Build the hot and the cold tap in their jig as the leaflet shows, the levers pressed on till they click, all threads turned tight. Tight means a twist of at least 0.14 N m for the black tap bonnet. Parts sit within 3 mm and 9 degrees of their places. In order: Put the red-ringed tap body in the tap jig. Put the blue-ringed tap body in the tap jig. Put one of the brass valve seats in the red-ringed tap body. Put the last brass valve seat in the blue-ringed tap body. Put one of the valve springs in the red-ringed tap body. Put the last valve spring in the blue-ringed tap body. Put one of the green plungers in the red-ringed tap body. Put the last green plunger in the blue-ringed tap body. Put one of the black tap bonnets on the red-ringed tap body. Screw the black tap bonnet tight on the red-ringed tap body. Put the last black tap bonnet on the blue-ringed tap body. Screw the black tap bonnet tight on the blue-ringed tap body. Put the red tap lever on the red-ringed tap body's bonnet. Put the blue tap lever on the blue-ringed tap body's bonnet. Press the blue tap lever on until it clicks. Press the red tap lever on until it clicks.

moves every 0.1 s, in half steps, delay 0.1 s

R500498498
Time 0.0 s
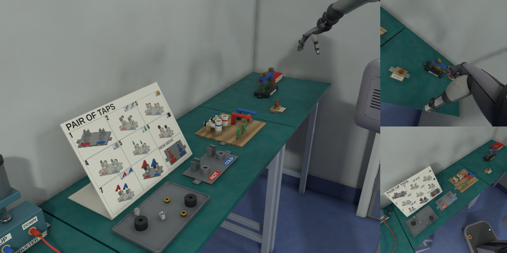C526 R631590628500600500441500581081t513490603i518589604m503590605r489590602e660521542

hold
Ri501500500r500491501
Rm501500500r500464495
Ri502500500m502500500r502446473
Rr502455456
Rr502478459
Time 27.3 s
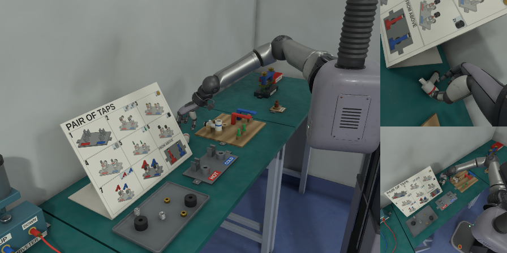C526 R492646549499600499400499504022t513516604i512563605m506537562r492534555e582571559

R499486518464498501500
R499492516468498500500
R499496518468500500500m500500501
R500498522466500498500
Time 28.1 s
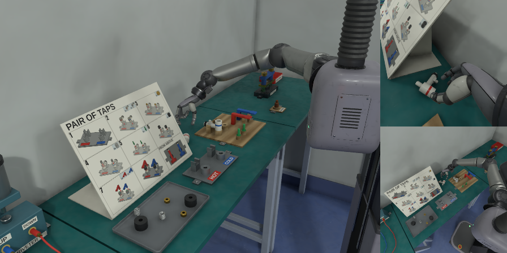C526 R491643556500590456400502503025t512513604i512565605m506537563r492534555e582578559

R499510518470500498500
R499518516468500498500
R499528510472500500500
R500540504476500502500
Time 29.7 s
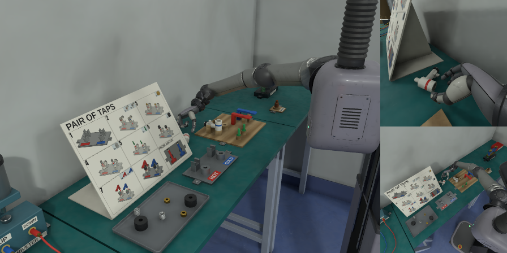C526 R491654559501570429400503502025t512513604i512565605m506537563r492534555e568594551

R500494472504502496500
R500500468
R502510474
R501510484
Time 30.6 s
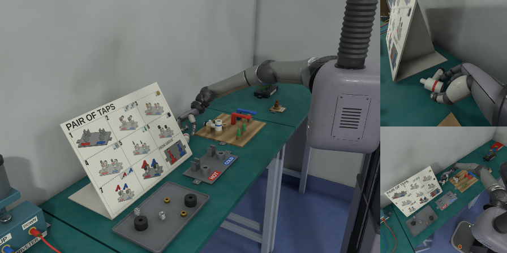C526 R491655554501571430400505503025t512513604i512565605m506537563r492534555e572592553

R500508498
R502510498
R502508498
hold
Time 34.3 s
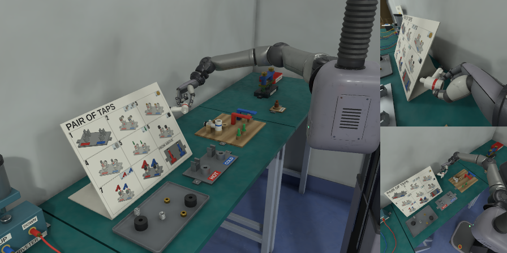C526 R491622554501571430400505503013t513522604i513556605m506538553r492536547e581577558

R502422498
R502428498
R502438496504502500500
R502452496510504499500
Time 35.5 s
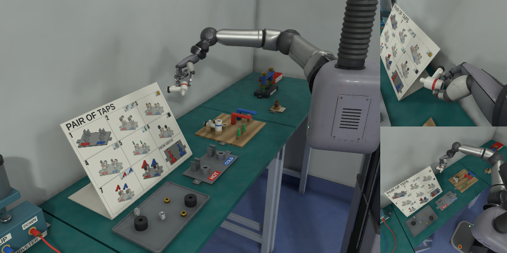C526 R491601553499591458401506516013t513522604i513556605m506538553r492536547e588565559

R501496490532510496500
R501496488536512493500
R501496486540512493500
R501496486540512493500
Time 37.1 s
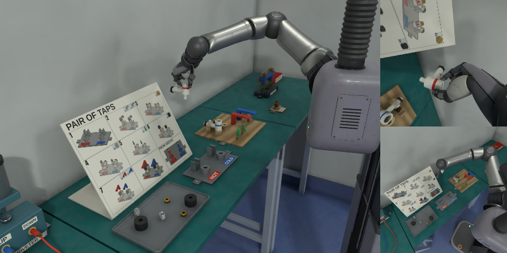C526 R492601548527585545412503547013t513522604i513556605m506538553r492536547e569548547

R507502463531510486500
R512502447523506490500
R519502424512504493500
R523502406
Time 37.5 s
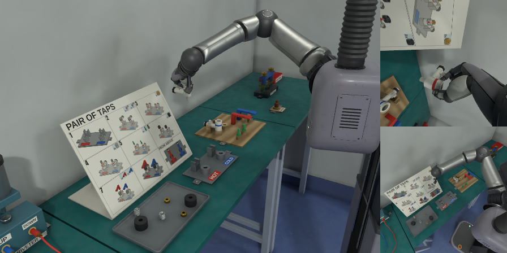C526 R493601542537572559415500553013t513522604i513556605m506538553r492536547e560546540

R527500394e473472452
R528500392e473458436
R528500392e476446419
R529500394e478454417
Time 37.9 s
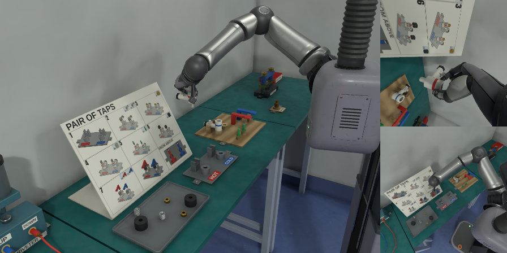C526 R498602525538570560416500554013t513522604i513556605m506538553r492536547e555541531

R529500394e482458413
R529498394e482470417
R527498396e486468411
R525502402e486478417
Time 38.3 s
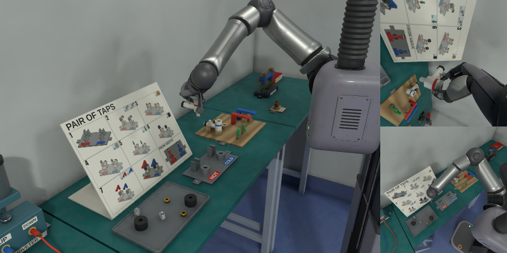C526 R503602506538570560416500554013t513522604i513556605m506538553r492536547e551533515

R522514418e483492433
R518526439e481510453
R509540463e478520471
R505548484e477524482
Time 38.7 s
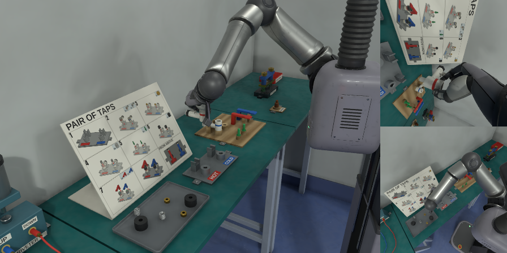C526 R507604490539570560416500554013t513522604i513556605m506538553r492536547e548531503

R502552494e477526488
R502552498e479526489
R500552498e479528491
R500552500e479528491
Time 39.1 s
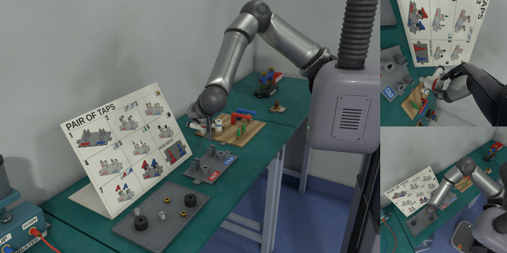C526 R507613488539570560416500554013t513522604i513556605m506538553r492536547e544535500

R500552500e479530489
R502552500e479530489
R502552498e479532489
R502552498
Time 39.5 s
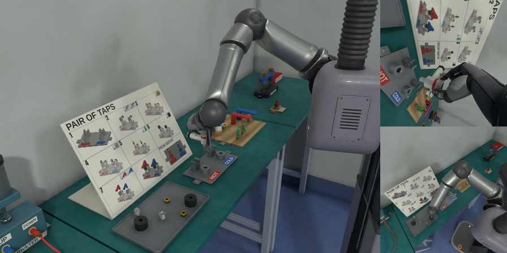C526 R507623488539570560416500554013t513522604i513556605m506538553r492536547e540541498

R500554500
R500552500
R500548500
R502538498
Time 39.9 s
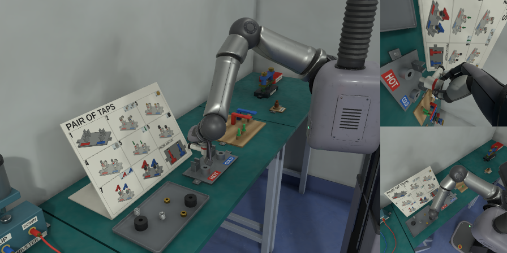C526 R507633488539570560416500554013t513522604i513556605m506538553r492536547e537547495

R502524498
hold
hold
hold
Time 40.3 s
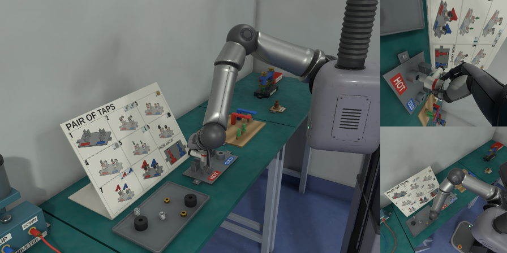C526 R507638488539570560416500554013t513522604i513556605m506538553r492536547e535550494

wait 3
R502500500500502502500
R502504500496502502500
R502510500496504502500e497510510
R502512500496504502500
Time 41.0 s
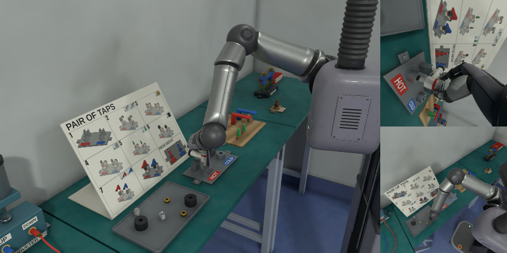C526 R507639488539571558416500555013t513522604i513556605m506538553r492536547e535550494

R502512500
R502512500498500502500
R502512500
R502512500
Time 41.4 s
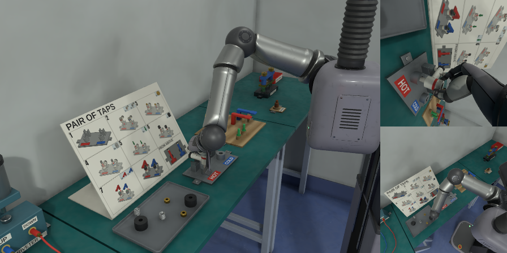C526 R507641488538573557417500556013t513522604i513556605m506538553r492536547e535552495

R500512498
R500512498
R500512498
R502512500t502514497
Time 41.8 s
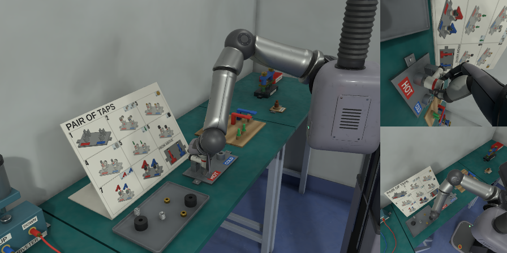C526 R507644488538573557417500556013t513522604i513556605m506538553r492536547e534553495

R502510500
hold
hold
hold
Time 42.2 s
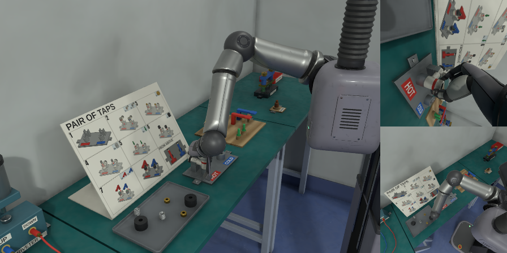C526 R507645488538573557417500556013t513522604i513556605m506538553r492536547e534555494

Rt501507498i501493498
Rt500499500i500499500
Rt500498500i500501500
Rt500498500i500503500
Rt500497500i500504500
Rt500494500i500507500m500499502r500499502
Ri500505500m500499505r500498505
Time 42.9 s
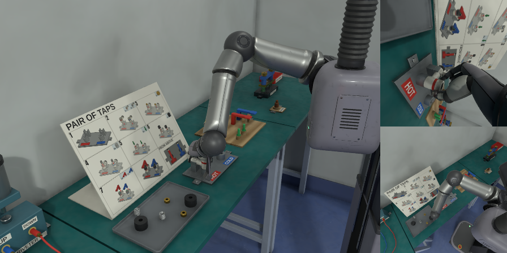C526 R507645488538573557417500556017t513519605i513559605m506538553r492536547e534555494

Rm500498506r500498506
Ri500501500m500499506r500498505
Rm500500505r500500504
R502494498r500500503
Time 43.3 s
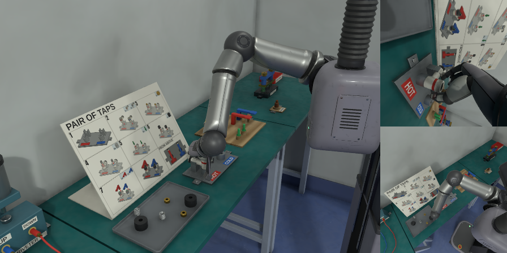C526 R507645488538573557417500556024t513514605i513564605m506536559r492534552e534555494

R502484498
R500474498
R498470496
R498474494
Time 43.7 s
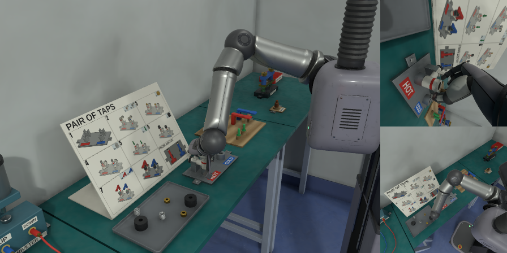C526 R507643488538573557417500556025t513513605i513564605m506537562r492534555e534553494

hold
hold
hold
hold
hold
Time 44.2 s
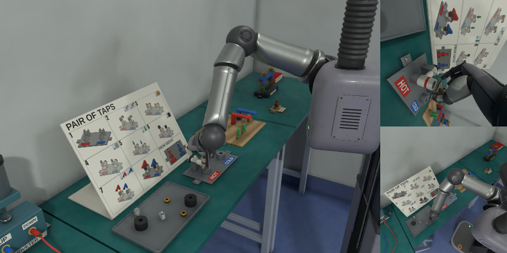C526 R507640488538573557417500556025t513513605i513564605m506537562r492534555e535551494

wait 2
Ri500502500m499500501
Rt500495501i501508501m499501510
Rt500486501i504516501m498510528
Rt500480500i506520500m499535540
Rt500481498i505516498m500547532
Ri504510498m501543516
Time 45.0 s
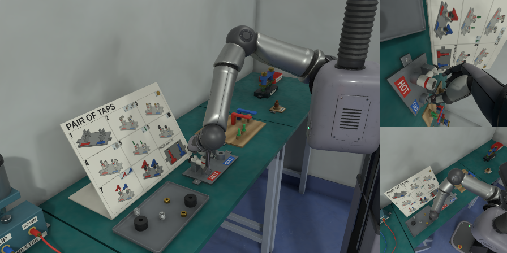C526 R507640488538573557417500556048t512501606i516580606m504545589r492534555e535551494

Rm502526503
hold
hold
R502490502494494502500t500508501i500491501m500490500e505490518
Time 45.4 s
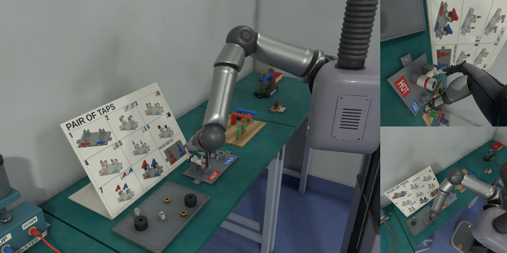C526 R507640488538573557417500556081t512490603i520589604m505589606r492534555e535551494

R504480504490486503500t500516501i500488501m500488500e512478531
R507476514484476505500t500515501i500487501m500489500
R510478523482472507500t500512500i500489500m500489500
R513484537480472507500t500505500i500489500m500488500
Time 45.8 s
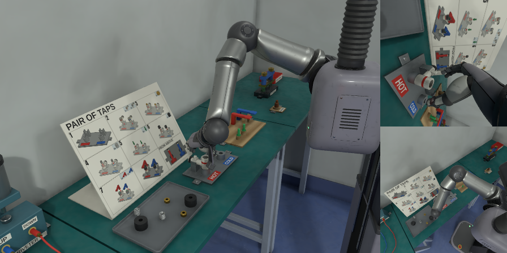C526 R507638489533576555413502549063t513503605i520578606m505579606r492534555e537548499

R516490551482474505500t500506500m500493500
R519494575480472505500t500505500i500496500m500495500
R525494598480470507500i500500499e574468617
R532494616476466508500t500508500i500497500m500496499r500500499e602476637
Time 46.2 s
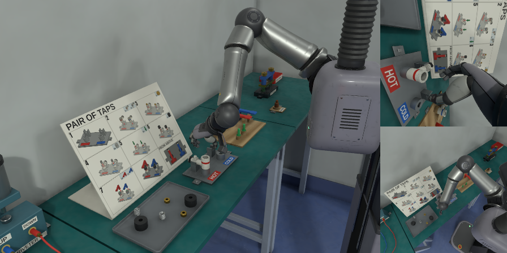C526 R509636497520584551406503533046t513510605i519567606m505569606r492534555e544540512

R535496622476466508500t500501500i500498500m500498499r499500500e626488643
R535496622476464506500i501500500m500500499r500500501e648500636
R533496620476464504500m500501500r500500501e663510617
R532498618476464502500i500501500e658508583
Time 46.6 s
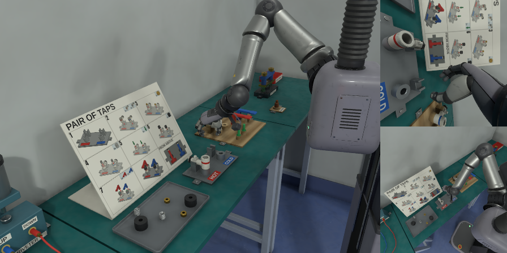C526 R514635519507591540401502512040t513513605i520565605m505566605r491534555e566537537

R530500618476464498500
R530502618476464496500
R530502618475466494500
R528502608477470494500
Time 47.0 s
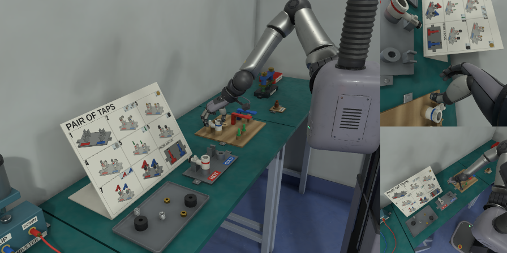C526 R519636541499597526401502488042t512512605i520567605m505567605r492534556e590537548

R523500593482474495500e477482482
R514498563484478497500e463488485
R507498536486480499500e459494487
R503500518486480497500e455500489
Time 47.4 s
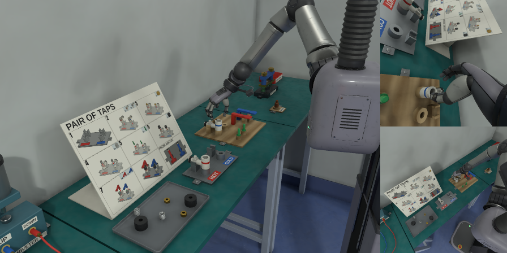C526 R524636558499599513404502471042t512512605i520567605m505567605r492534556e589534545

R503504510484478495500e451508491
R500504506486478497500e458512497
R500506502488482497500
hold
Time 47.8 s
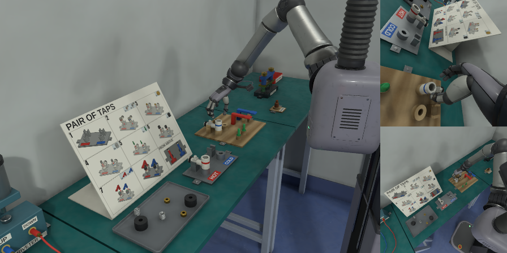C526 R524637561499600504409501458042t512512605i520567605m505567605r492534556e581535544

R502502496496496498500
hold
R500498498
hold
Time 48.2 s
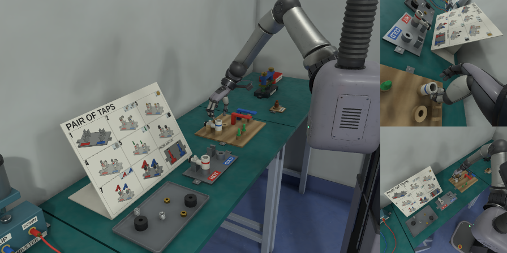C526 R524637560500600500411500454042t512512605i520567605m505567605r492534556e579536544

R500498498
hold
hold
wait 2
R502514500
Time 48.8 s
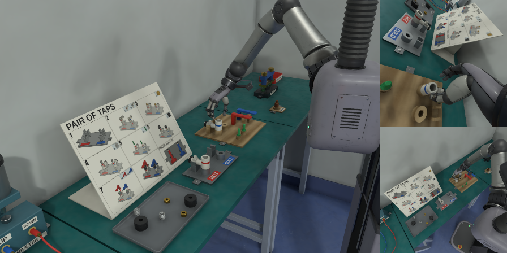C526 R524637560500600500411500454042t512512605i520567605m505567605r492534556e579536544

R502530500
R502538500
R500536498
R500524498
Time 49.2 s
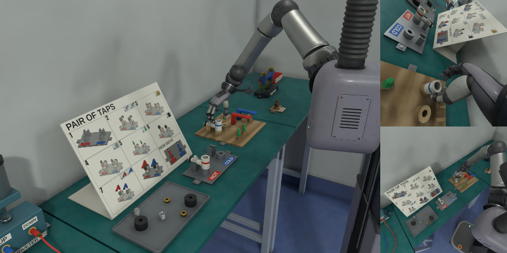C526 R525642561500600500411500454042t512512605i520567605m505567605r492534556e578539546

hold
hold
hold
Rt500504500i500496500m500496500
Rt500505500i500495500
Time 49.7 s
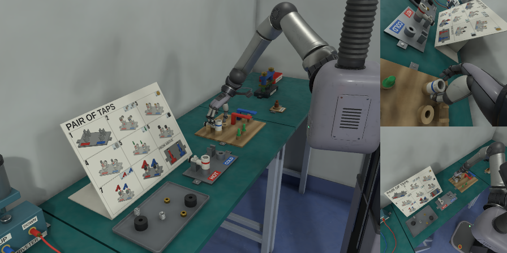C526 R525645561500600500411500454042t512512605i520566605m505567605r492534556e578541547

Rt500505500i500495500m500495500
Rt500505500i500495500m500496500
Rt500504500i500495500m500496500
Rt500504500i500495500m500496500
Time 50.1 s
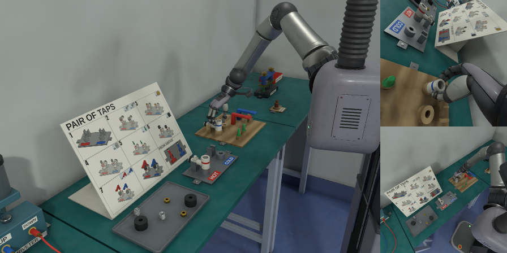C526 R525645561500600500411500454030t513518605i520560605m505561605r492534556e578541547

Rt500504500i500495500m500496500
Rt500505500i500495500m500496500
Rt500500499i500499500m500496500
Rt500502499i500498499m500499500
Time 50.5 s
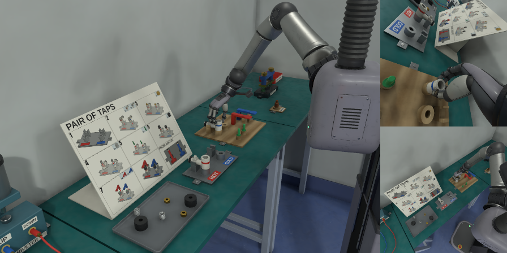C526 R525645561500600500411500454024t513520605i520556606m505557605r492534556e578541547

Rt501510498i500495499m500498499r500500499
Rt501517496i499492498m500495498r500500497
R500494498t502521494i499491497m500492497
R500472496t501519494i498490497
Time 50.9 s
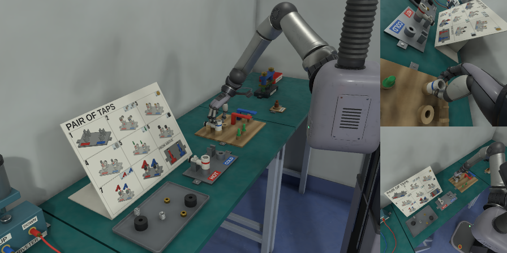C526 R525645561500600500411500454021t513522604i520555606m505557605r492534554e578541547

R499450488i498489497m500491497r500500498e513466481
R500442466502498502500r500500498e520454473
R500450438r500500498e522452470
R500466410502498502500e522458472
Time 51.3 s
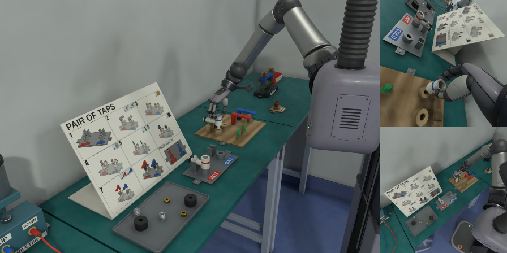C526 R524637557500600501411500454021t512523604i520555606m506557605r492534552e580536544

R496480390504498502500t502518495i499490497r500500498e525468480
R495490376504496502500
R497492370504496504500
R497494372t503518494r500501498
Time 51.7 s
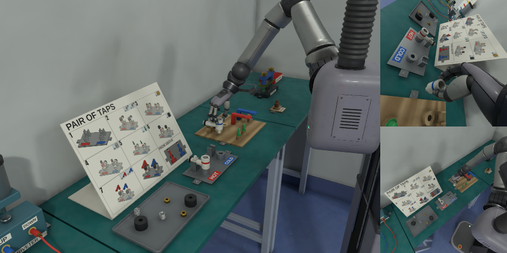C526 R524634538498600503412500452021t512523604i521555606m506556605r492534550e584529540

R497496378502498504500
R497502398502498502500
R498508422
R498518450500498500500r500501499
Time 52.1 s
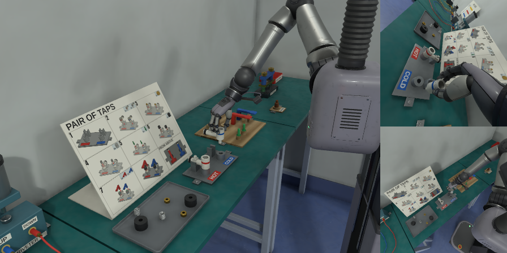C526 R523634517497600505413499451020t513523604i521555606m506556605r492535548e589533544

R498524472e498548532
R499518486e497530518
Re499514508
hold
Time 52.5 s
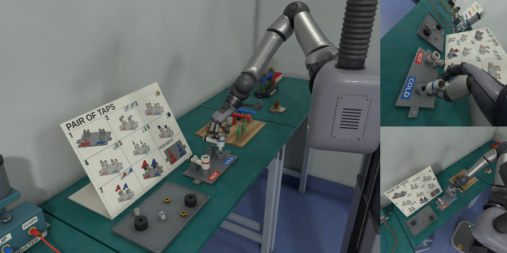C526 R523637512497600505413499451020t513523604i521555606m506556605r492536547e589541550

hold
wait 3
R498500500
hold
hold
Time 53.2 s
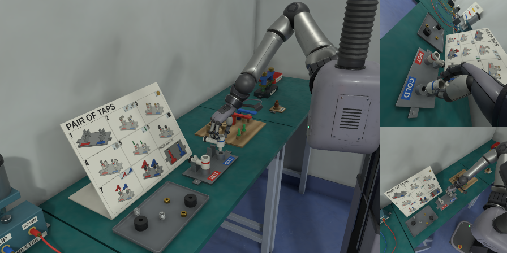C526 R523637512497600504413499451020t513523604i521555606m506556605r492536547e589541551

hold
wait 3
R502508498496500500500m499490496
R506518498494500500500
R506524498494500500500
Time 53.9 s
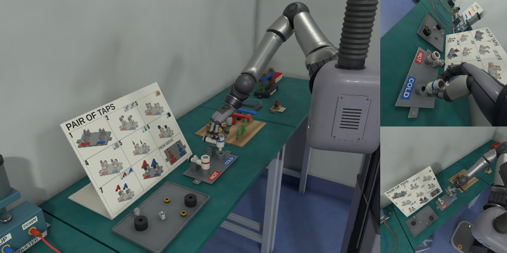C526 R523638512497600504413499450020t513523604i521555606m506556605r492536547e589542551

R502526500
R500526498
R500526498
hold
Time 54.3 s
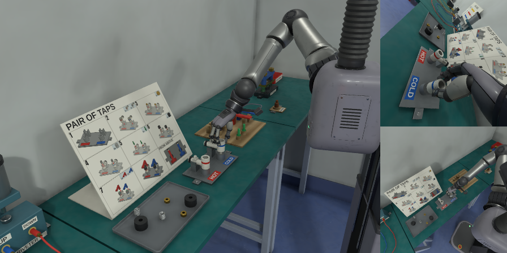C526 R524643512497600501413498451020t513523604i521555605m505556605r492536547e590549554

hold
R500500498
hold
hold
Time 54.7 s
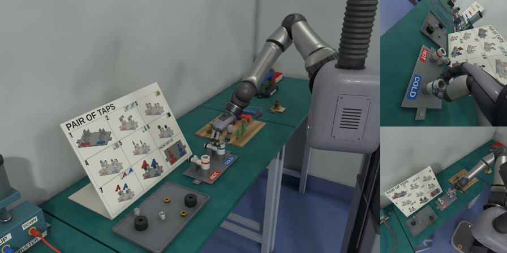C526 R524645512496600501413497451020t514523604i521555605m505556605r492536547e590551556

Rt501509498i499495498m500495498
Rt499500500i500499500m500499500
Rt500499500i500502500m500502500
Rt500498500i500503500m500503500
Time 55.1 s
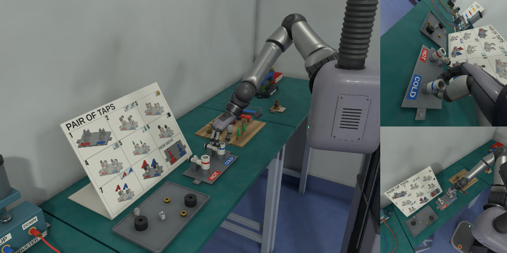C526 R524645512496600501413497451022t514521605i521555606m505556605r492536547e590551556

Rt500497500i500504500m500504500
Rt500493500i500509500m500508500r500499502
Rt499492500i499509500r500499504
Rr500498505
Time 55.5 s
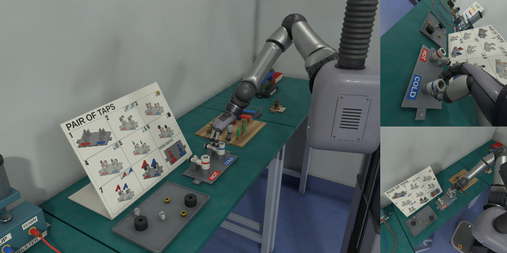C526 R524645512496600501413497451033t513517605i521562606m505563605r492535548e590551556

Rr500499505
Rm500501500r500499504
Rr500500503
Rr500500502
